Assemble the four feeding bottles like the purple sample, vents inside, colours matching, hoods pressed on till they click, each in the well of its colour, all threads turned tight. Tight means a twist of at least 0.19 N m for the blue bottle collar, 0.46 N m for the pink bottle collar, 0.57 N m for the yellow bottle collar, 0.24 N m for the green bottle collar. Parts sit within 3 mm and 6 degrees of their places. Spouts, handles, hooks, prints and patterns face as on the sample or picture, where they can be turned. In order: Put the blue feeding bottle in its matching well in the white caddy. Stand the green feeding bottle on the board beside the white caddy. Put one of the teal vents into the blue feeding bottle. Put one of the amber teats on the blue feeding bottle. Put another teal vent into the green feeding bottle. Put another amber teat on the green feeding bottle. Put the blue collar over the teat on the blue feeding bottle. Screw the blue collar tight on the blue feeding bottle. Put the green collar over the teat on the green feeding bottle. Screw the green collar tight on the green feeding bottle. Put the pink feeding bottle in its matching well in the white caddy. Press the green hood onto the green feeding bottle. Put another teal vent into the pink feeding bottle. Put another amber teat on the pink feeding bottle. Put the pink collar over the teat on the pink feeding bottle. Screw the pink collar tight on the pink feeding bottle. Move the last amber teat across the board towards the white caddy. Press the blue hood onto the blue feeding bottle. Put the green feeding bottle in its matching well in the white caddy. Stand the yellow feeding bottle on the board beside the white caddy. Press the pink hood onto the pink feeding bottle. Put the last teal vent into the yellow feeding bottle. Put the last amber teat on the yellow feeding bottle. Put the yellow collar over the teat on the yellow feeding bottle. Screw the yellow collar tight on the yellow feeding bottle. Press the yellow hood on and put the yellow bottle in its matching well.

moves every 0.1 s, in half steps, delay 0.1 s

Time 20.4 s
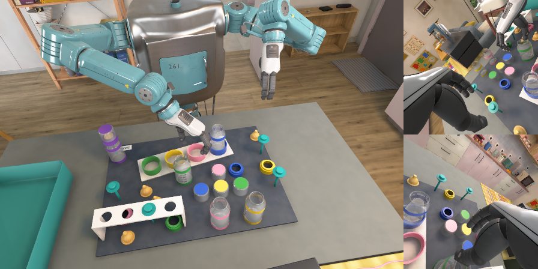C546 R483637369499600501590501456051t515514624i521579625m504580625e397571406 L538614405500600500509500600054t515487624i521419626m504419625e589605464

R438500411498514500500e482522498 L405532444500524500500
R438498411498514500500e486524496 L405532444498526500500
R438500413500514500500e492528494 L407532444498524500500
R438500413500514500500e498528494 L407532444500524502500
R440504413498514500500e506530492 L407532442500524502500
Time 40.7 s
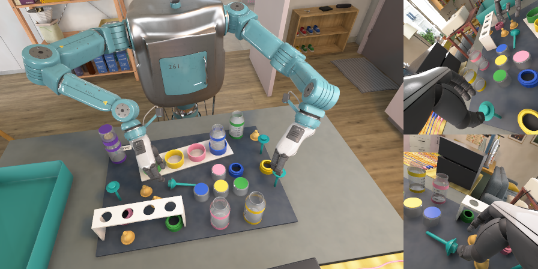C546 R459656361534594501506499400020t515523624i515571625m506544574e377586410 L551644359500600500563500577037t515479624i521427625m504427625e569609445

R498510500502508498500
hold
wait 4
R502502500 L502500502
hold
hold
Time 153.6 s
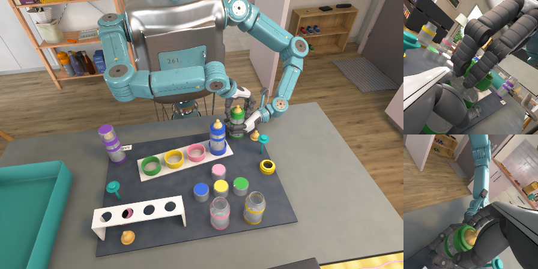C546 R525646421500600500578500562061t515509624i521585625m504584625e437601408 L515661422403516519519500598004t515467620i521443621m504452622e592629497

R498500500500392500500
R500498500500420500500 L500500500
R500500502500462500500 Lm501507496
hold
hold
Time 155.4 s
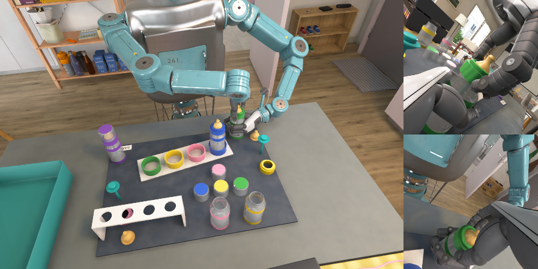C546 R525646421500600500534500594049t515514624i521578626m504577625e453599416 L515661422403516519519500598004t515467620i521443621m505453621e591628497

Ri500498500m500498500 Lt504470487m500505498
Rt501512499i500494499m500498499
Rt502528495i499485497m501494498
R500500498500502500500t503540488i499477493m501489496
R502500500500532500500t503539488i499476493m501488496e464502479
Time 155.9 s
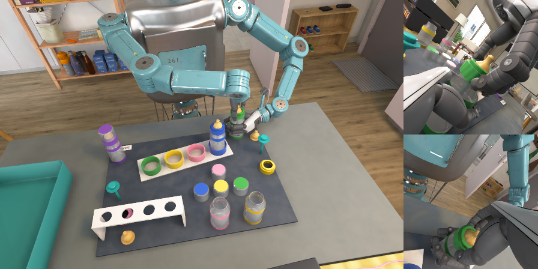C546 R525646421500600500534500594044t516516624i521575625m504575625e453599416 L515661422403516519519500598004t515467620i521443621m504453621e591628497

R502500500500574500500t503539488i499474493m500485496
R500500500500600500500e405492452
R500500500500604498500
R502500500500598498500t504539487
R502500498500588498500
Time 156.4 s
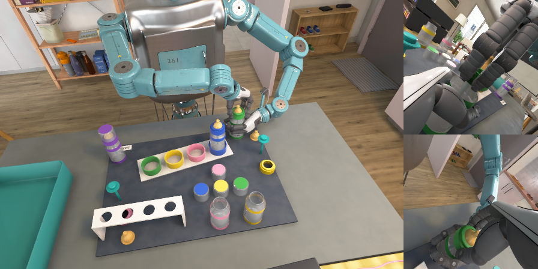C546 R525646421500600499587501549043t515516624i522574625m504575625e433595406 L515661422403515519520500598004t515467620i521443621m504453621e591628497

R500500498502584500500e482472492
R500500500502586500500e492514498
R502500498500594500500e508544504
R502500496500602500500
R502500496500606500500
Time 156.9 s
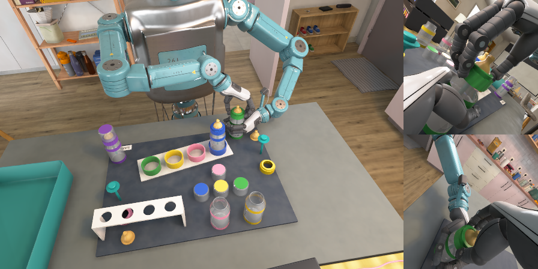C546 R525646421500600500596500472043t515516624i522574625m503575625e433597406 L514661422403515520520500598004t515467620i521443621m504453621e592629497

R502500498500610500500
R500502498500612500500t504536489i499476493m501486496
R500502496500612500500t503529493i499481495m501489497e587496544
R500500496500612502500t503532492i498479495m501488497
R498500498498588502500t504536489i498477493m500487496e567488545
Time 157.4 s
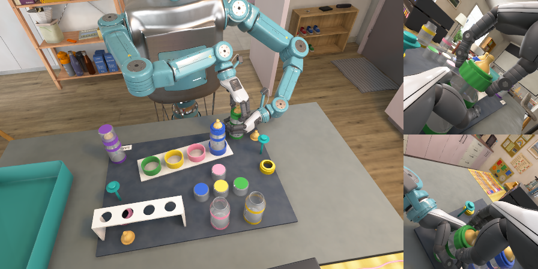C546 R526646420501600500529500404043t515516624i522574625m504575625e453598416 L515661422403515520520499598004t515467620i521443621m504453621e592629497

R498500500498544502500t504535490i498478494
R498500500500512500500t503532492i499480495m500489497
Rt503529493i499482496m501490497
Rt503531492i500481495m501489497
Rt502525495i499484497m501491498
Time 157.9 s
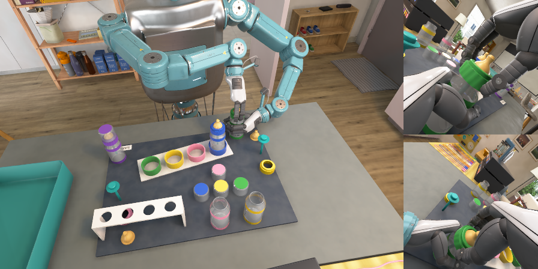C546 R525646420500600500500500400044t515516624i521574625m504575625e457597419 L514661422403515520520500598004t515467620i521443621m504453621e591628497

Rt501509499i500495499m500497499
Rt500499500i499500500m499500500
Rt500499500i500501500m499501500
Rt500499500i500502500m500502500
Rt500499500i500502500m500503500
Rt500495500i500506500m500506500
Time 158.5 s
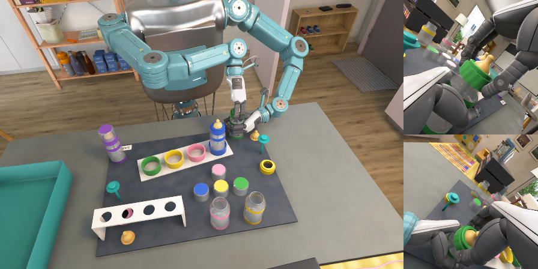C546 R525646420500600500500500400049t515513625i521577625m503577625e457597419 L515661422403515519519500598004t515467620i521443621m504453621e592628497

Rt500493499i500509500m500508500
Rt500496500i500506500m501506500
Rt500499500
R500500500500492500500t500501500
R500500500500456500500
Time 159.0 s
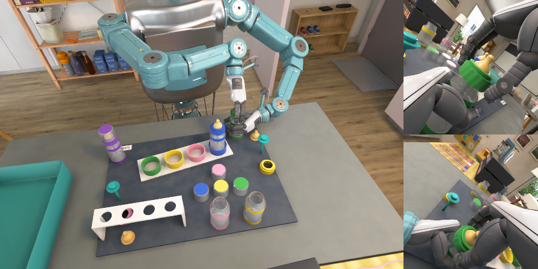C546 R525647420500600500502500400061t515508624i521584625m504584625e457597418 L515661422403515519519500598004t515467620i521443621m504453621e592628497

R502500500500416500500t500501500
R500500500500394500500e419484449
R500500502500390500500
R498498502500390500500
R498498502500390500500
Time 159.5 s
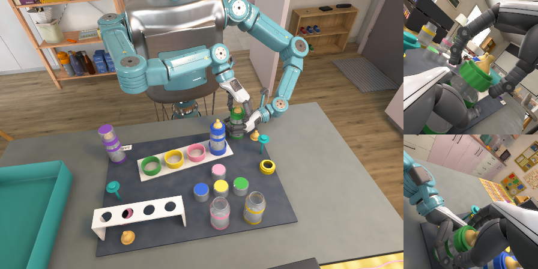C546 R525647420499600500578500438060t515509624i521584625m504584625e438595408 L515661422403516519519500598004t515467620i521443621m504453621e592628497

R500500502502398498500e448492481
R500500500502406498500e468484489
R500498500502412500500
R500498500502414500500
R500500500500414500500
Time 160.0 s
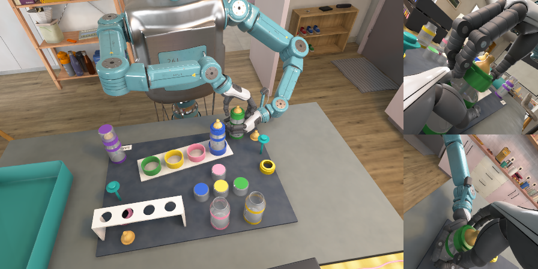C546 R525646421499600500598501518060t515509624i521584625m504584625e431594405 L515661422403516519519500598004t515467620i521443621m504453621e592628497

R500500500500410498500
R498502500500402500500e556524523
R498502500500396500500
R500500500500394500500
R500498502500422500500e579490545
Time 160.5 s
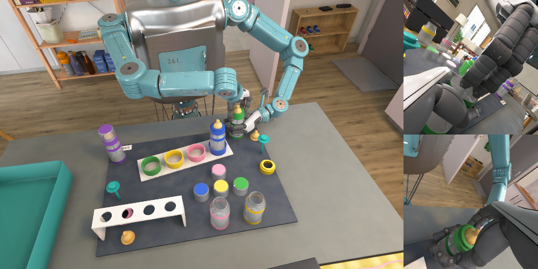C546 R525647420500600500549500587060t515509624i521584625m504584625e447600413 L515661422403516519519500598004t515467620i521443621m504453621e592629497

R498498502500462500500
R498500500
hold
hold
R500500500
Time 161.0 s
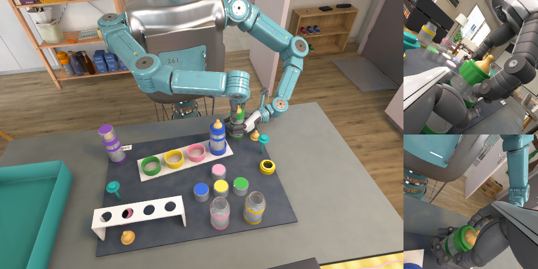C546 R525646421500600500534500594060t515509624i521584625m504584625e453599416 L515661422403516519519500598004t515467620i521443621m504453621e592628497

Rt500501500i500499500m500499500
Rt500505500i500495500m500495500
hold
Rt500505500i500495500m500495500
Rt500504500i500495500m500495500
Rt500499500i500495500m500495500
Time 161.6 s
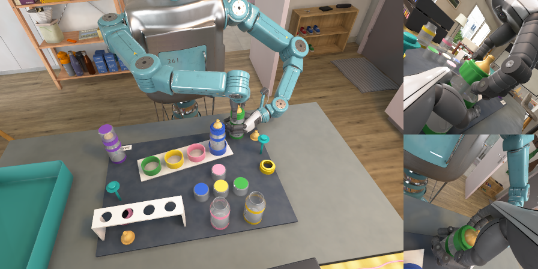C546 R525646421500600500534500594051t515513624i521579625m504579625e452599415 L515661422403516519519500598004t515467620i521443621m504453621e592628497

Ri500495500m500495500
Ri500500499m500495500
Rt501511499i500494499m500497499 Lm501504498
Rt502526496i499485497m500493498
R500500498500502500500t503539490i499476494m500488496
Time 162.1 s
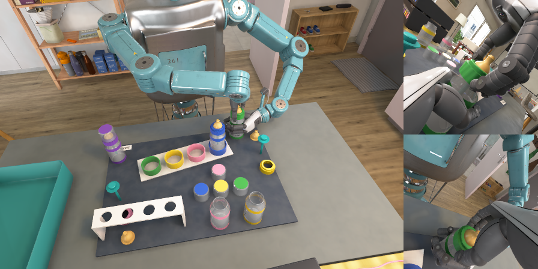C546 R525646421500600500534500594045t515515624i521575625m504575625e453599415 L515661422403516519520500598004t515467620i521443621m504453621e592628497

R500500498500532500500t503538489i499475493m500487496 Lt503471488m501506498
R502502498498574500500t504539488i499473492m501484495e423502457
R500500498498600500500
R500500498500604498500 Lm500508495
R502500500502598498500e436464473
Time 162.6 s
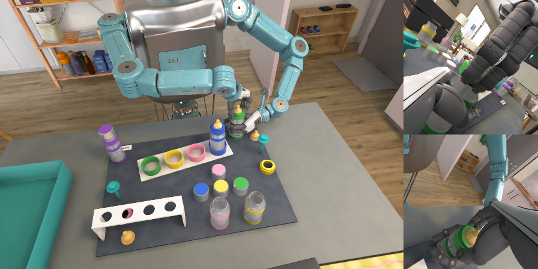C546 R525647421499600499582501557043t514516624i521575625m504575625e436597407 L514661422403515520520499598004t515467620i521443621m506452622e591628497

R502500498502590498500 Lm499509495
R500502498500584498500e476468490
R500502498500586500500e490498496
R500500498500590500500 Lm500504499
R502500498500596500500
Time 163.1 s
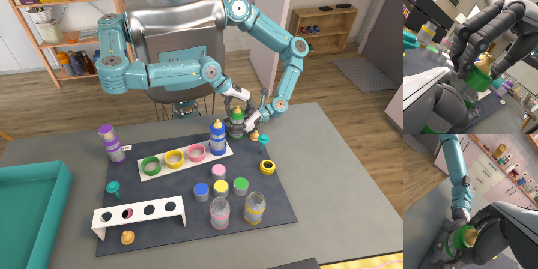C546 R525647420499600500598501481043t515516625i521575625m504574625e431592405 L514661422403515520520500598004t515467620i521443621m504454620e591629497

R502500498500604500500
R502502498500610500500
R502502498500612500500
R500500498500612500500e585506545
R498500498500612500500
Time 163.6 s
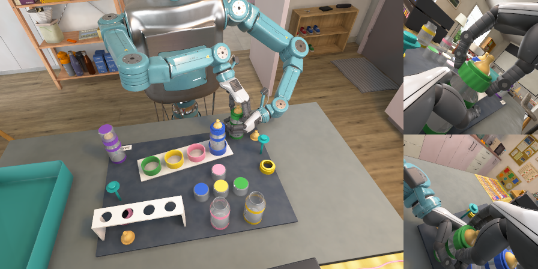C546 R526647420500600500540500408043t515516625i521574625m504574625e448593412 L515661422403515520520499598004t515467620i521443621m505453621e591629497

R498500498500590502500
R498502500500548502500
hold
R498500500500502500500
R500500500
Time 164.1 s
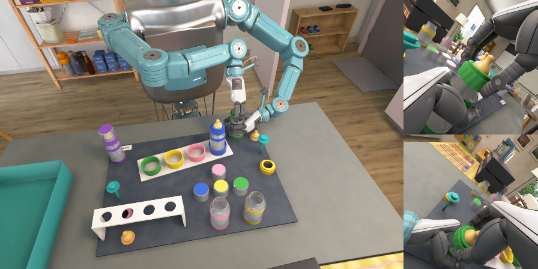C546 R525647420500600500500500400043t515516625i521574625m504574625e457595418 L515661422403515520520499598004t515467620i521443621m505453621e591628497

Rt503532491i499479494m500488496
Rt501513498i500492499m500495499
Rt500499500i500501500m500501500
Rt500499500
Rt500499500i500502500m500502500
Rt500499500i500502500m500502500
Rt500496500i500505500m500505500
Rt501493499i500510500m500509499
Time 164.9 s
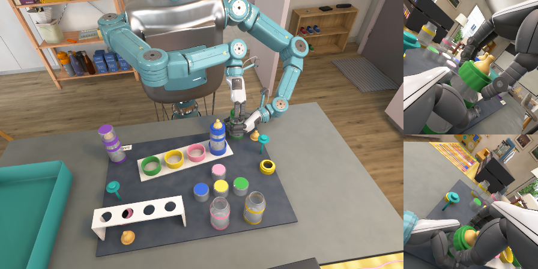C546 R525647420500600500500500400050t514512625i521577625m504577626e457595418 L515661422403515519519500598004t515467620i521443621m505453621e591628497

Rt501495500i500507500m500507500
Rt500499500i500503500
R500500500500496500500m500501500
R500500500500460500500t500502500
R502500500500418500500
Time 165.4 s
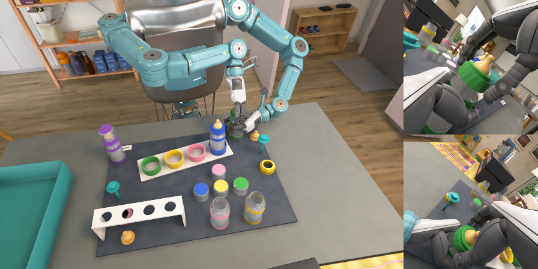C546 R525647420500600500504500400061t515508624i521584625m504584625e455595417 L515661422403515519519500598004t515467620i521443621m505453621e591628497

R500500500500396500500e421504451 Lt504470487m500506497
R498500502500390500500
R500500502500388500500
R500500502502390500500 Lm501504499
R500500502502396498500e444496481
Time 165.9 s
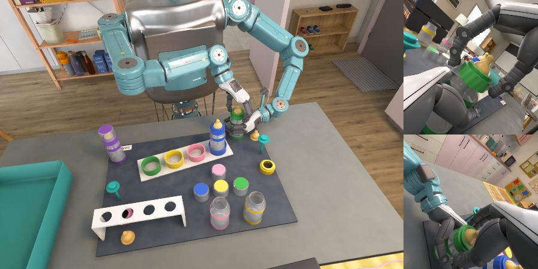C546 R525647420499600499583501444060t515509624i521584625m504584625e435596407 L515661422403516519519500598004t515467620i521443621m504453621e592628497

R500500500502404498500
R500498500502408498500 Lm500507497
R500498500502410500500
R498500500500410500500
R498500500500406500500 Lm502503498
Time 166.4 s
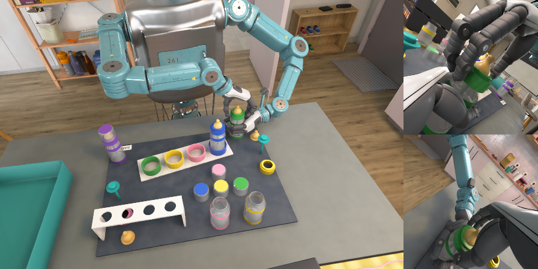C546 R525647420499600500597501526060t515509624i521584625m504584625e432598406 L514661422403516519519500598004t515467620i521443621m503452622e591628497

R498502502500402500500
R500500502500396500500e581504535
R500500502500394498500 Lt504471488m500507497
R500498500500424498500 Lm500508496
hold
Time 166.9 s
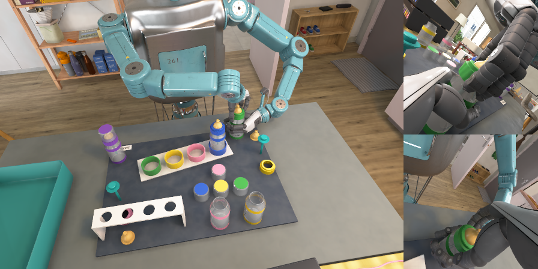C546 R525647421500600501541499591060t515509624i521584625m504584625e451600415 L515661422403516519519500598004t515467620i521443621m504452621e592629497

R498500498498494500500 Lm501504499
hold
hold
Rt500505500i500495500m500496500 Lm501506497
Rm500495500
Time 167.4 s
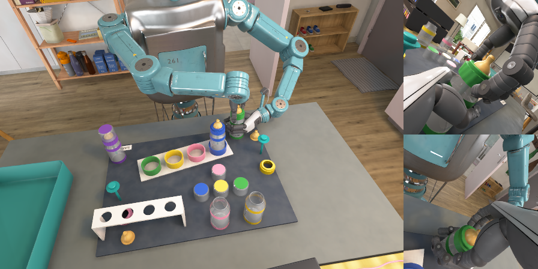C546 R525647421500600500535500594060t515509624i521584625m504584625e452600415 L515661422403516519519500598005t515467620i521443621m504452622e592629497

Rt500505500i500495500m500495500 Lm501508496
Rt500504500i500495500m500495500
Rt500504500i500495500m500495500 Li500511497m499510495
Rt500504500i499500500m500495500 Li499510497m498512492
Rt500503500i500498500m500499500
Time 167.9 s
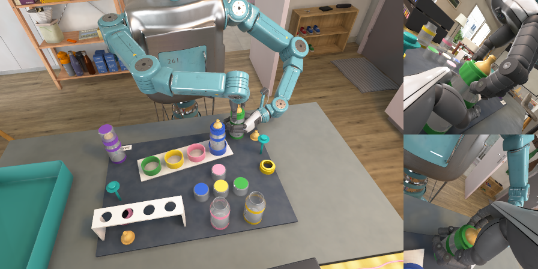C546 R525647421500600500535500594048t515515624i521578625m504577625e452600415 L515661422403515519519500598004t515467620i522443621m506453621e592629497

Rt501518497i499489498m500495499 Lm499508496
Rt502532491i499479495m500491497 Lt504470487i499512496m500502500
Rt503539488i499475493m500487496
R500500500500516500500t503537488e484486486 Lm499506498
R502500500498556500500t504538488i499473493m501485496
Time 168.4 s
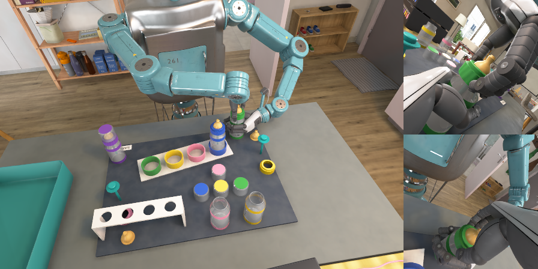C546 R525647420500600500536500593044t515517624i521576625m504576625e451599414 L515661422403516519519500598004t515467620i521443621m505453621e592629497

R502500500500592500500 Lm500505499
R500500500500604500500m501486496 Lm502500501
R500500498500600500500
R502500498500592498500e454448481 Lt504471488m501505498
R502500498500586498500e474450490 Lm501510494
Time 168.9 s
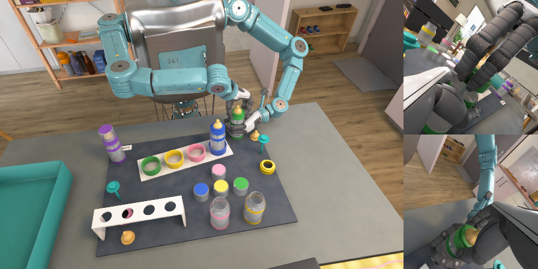C546 R525647421499600500592501540043t515517624i521576625m504575625e432592406 L515661422403515520520500598005t515466620i521442621m504450623e591629497

R500500498500584500500e488488496
R500500500500588500500e500538502 Lm501507496
R502500498500594500500e516554508 Lm501504499
R502500496500602500500
R502500496500600500500 Lm500506497
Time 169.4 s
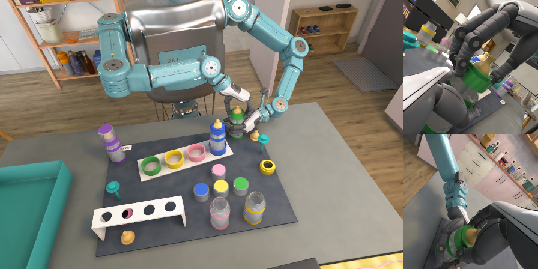C546 R525647421500600500593500463043t515517625i521576625m504575625e434597407 L514661422403515520520500598004t516466620i521442621m505452621e591629497

R502500496500566500500 Lm500508496
R500500498500528500500
Lm501504499
hold
hold
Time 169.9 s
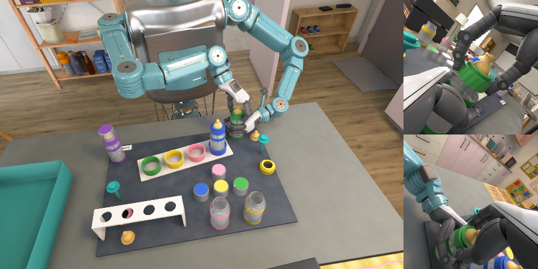C546 R525647420500600500571500430043t515517625i521575625m504575625e439598409 L514661422403515520520499598004t516467620i521442621m504453621e591628497

Rt501521496i500487498m500493499 Lm500507496
Rt499500500i500499500m500499500
Rt500499500i500501500m500501500
Rt500499500i500502500m500502500 Lm502501501
Rt500499500i500502500m500503500
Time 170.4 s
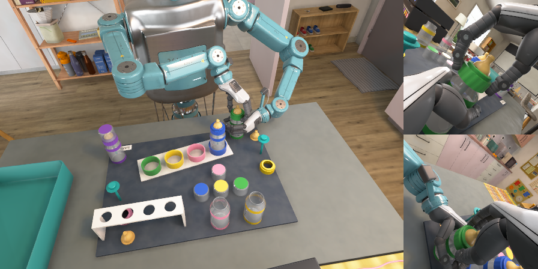C546 R525647420500600500571500430048t515514625i521577625m504576625e439598409 L514661422403515520520500598004t516467620i521442621m503453621e591628497

Rt500499500i500503500m500503500
Rt500492499i500508500m500508500 Lt503472489m501508495
Ri500507500m500506500 Lm500511493
Rt500496500i500504500
Rt500501500
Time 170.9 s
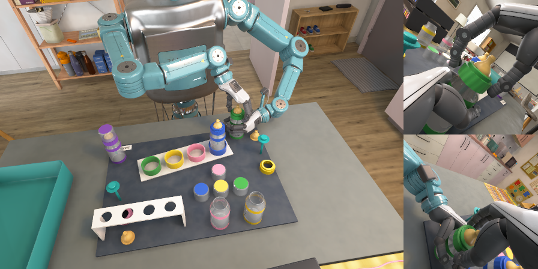C546 R525647420500600500571500430062t515507624i521585625m504584625e439598409 L515661422403516519519500598004t515467620i521443621m506453620e591628497

R500500500500480500500 Lt503471488m499510495
R500500500500446500500
R498500500500420500500 Li499511496m499508496
R498500502500412500500e458492485 Lt504470488m500503500
R500500502500410500500 Lm500501501
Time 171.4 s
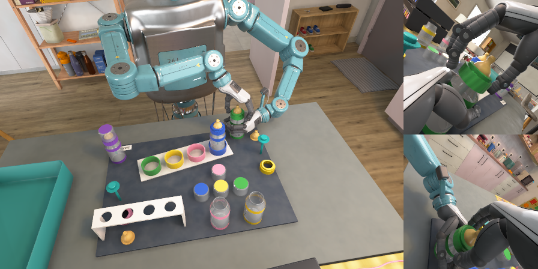C546 R525647420499600500593500464060t515509624i521585625m504584625e432597406 L515661422403516519519500598003t515467620i521443621m505455620e591628497

R500500500500410500500 Lm500503500
R498498500500410498500 Lm500506497
R498500500500410500500
R500500502502430500500
R500500504502464498500 Lm501504498
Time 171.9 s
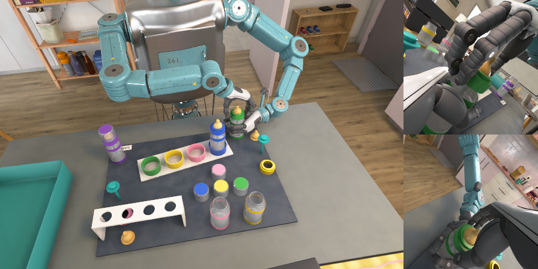C546 R525647420500600500591500541060t515509624i521585625m504584625e434601407 L515661422403516519519500598004t515467620i521443621m504453621e592628497

hold
R498500500498498500500
Lt504471488m500506497
hold
Rt500503500i500497500m500497500
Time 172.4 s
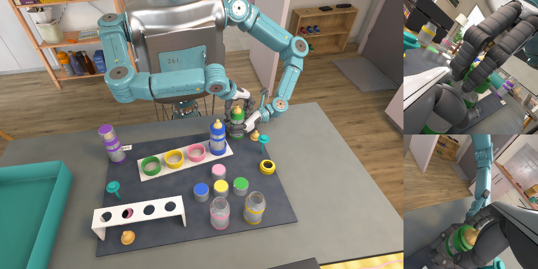C546 R525647421500600500587500550060t515509624i521585625m504584625e434601407 L515661422403515519519500598004t515467620i521443621m504453621e592629497

Rt500506500i500495500m500495500 Lm501503499
Ri500495500 Lm501502500
Rt500505500i500495500m500495500
Rt500504500i500495500m500495500 Lm501505498
Rt500499500i500495500m500495500 Lm501507496
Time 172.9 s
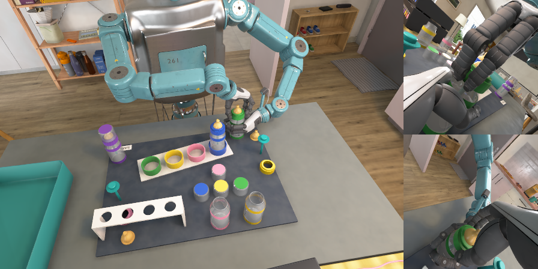C546 R525647421500600500587500550049t515514624i521579625m504578625e434601407 L515661422403516519519500598005t515467620i521443621m504451622e592629497

Ri500499500m500495500
Rt500507500i500496500m500498500
Rt502524496i500488498m500495498
Rt503537490i499479495m501490497
R500500500500506500500t503539488i499476493m501488496 Lm501505498
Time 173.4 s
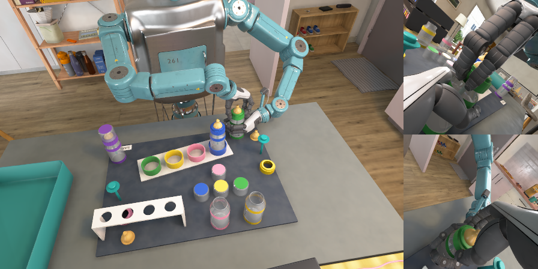C546 R525647421500600500587500550045t515516624i521576625m504575625e434601407 L515661422403516519519500598004t515467620i521443621m504453621e592628497

R500500500500536500500t504539487i499473492m501485495
R502500498500568502500m500485496
R500502498500584500500e480486492 Lm500507497
R500502500500590500500
R502500498500594500500e510504504
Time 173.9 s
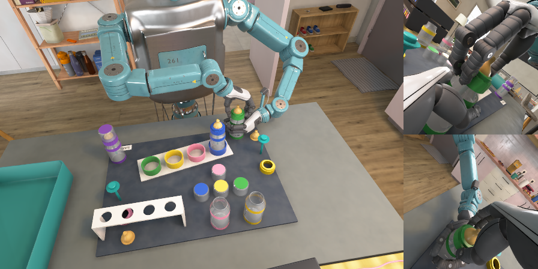C546 R525647420500600499600500504043t515517624i522576625m504575625e430598406 L515661422403515520520500598004t515467620i521443621m504453621e591629497

R502500498500598500500 Lm501505498
R502500498500598498500 Lm501504499
R500500496500598498500
R500500498500572500500e548500519 Lm500507496
R500500496t512540487i498476493
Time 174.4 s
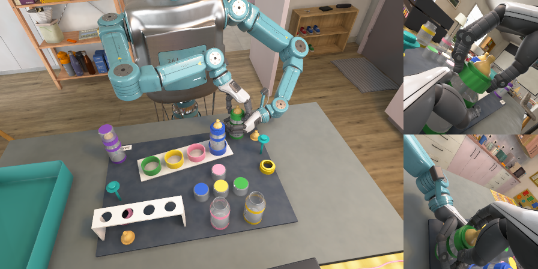C546 R525647421501600500570500429043t506517623i523573625m504576626e440600409 L514661422403515521521499598004t516466620i521443621m504452622e591628496

Rt518540487m500484495 Lt503472489m501506497
Rt520540488 Lm502501501
Rt521541487
Rt514528494i497485496m499489497 Lt502481494i500508498m501502499
R498500496500506500500t502507500i499496500m500497500 Lt501496499i500502500m499503498
